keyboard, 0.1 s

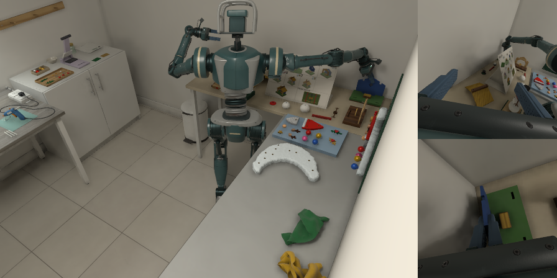R 988 1018 1738, 50 85 -17, -55 16 -82, 6. L 21 795 2077, 98 18 -8, -9 1 -100, 110. Base. Camera 1148, -4 64 77, 100 6 0

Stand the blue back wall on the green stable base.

R> x6
